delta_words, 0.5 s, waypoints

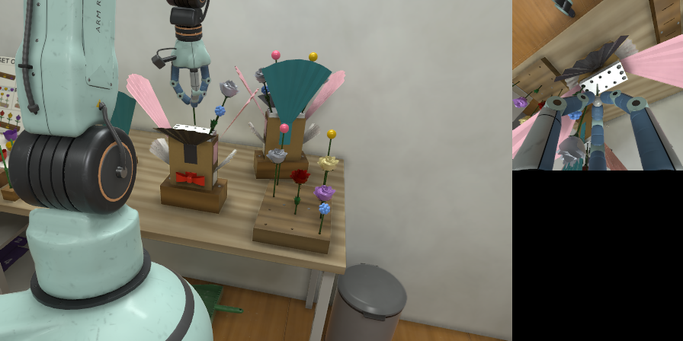R -137 298 903, 3 99 10, -32 -9 94, 10, tips 0 -13 146, 11 7 146, -11 6 146. Base. Camera 570, 3 47 88, 100 -7 0

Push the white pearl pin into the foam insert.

R left 3 down 11 away 2 tipaway 0 close 10t500515492i483490489m519489488
